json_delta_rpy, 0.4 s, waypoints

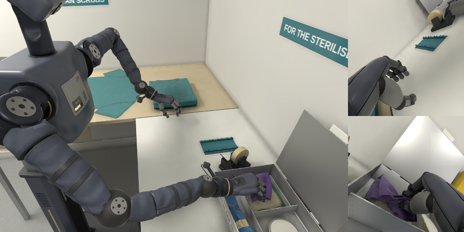R 757 -97 907, 63 13 -77, 75 16 64, 1, tips 15 37 126, 21 53 126, 4 53 127, -13 47 121, -27 49 109. L 412 373 920, 37 -6 -93, -91 15 -38, 45, tips 15 -17 124, 21 -77 126, 3 -77 125, -12 -77 121, -28 -80 109. Base. Camera 496 -663 1611, -6 83 -56, 100 6 -1

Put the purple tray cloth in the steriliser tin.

{"right": {"grip": 0.19, "thumb": {"thumb_x": -0.2, "thumb_y": -8.2, "thumb_z": -2.0}, "index": {"index_x": -0.3, "index_y": 11.9, "index_z": -0.1}, "middle": {"middle_x": 0.7, "middle_y": 11.5, "middle_z": -1.7}, "ring": {"ring_x": 0.0, "ring_y": 13.9, "ring_z": 0.7}, "little": {"little_x": -0.2, "little_y": 16.7, "little_z": 0.2}}, "left": {"thumb": {"thumb_x": 0.1, "thumb_y": -0.6, "thumb_z": 0.0}, "index": {"index_x": 0.0, "index_y": -0.1, "index_z": 0.0}, "middle": {"middle_x": 0.0, "middle_y": 0.1, "middle_z": 0.0}, "ring": {"ring_x": 0.0, "ring_y": 0.2, "ring_z": 0.0}, "little": {"little_x": 0.1, "little_y": -0.2, "little_z": 0.0}}, "base": {"forward": 0.1, "left": 0.0, "turn_left": 0.0}}
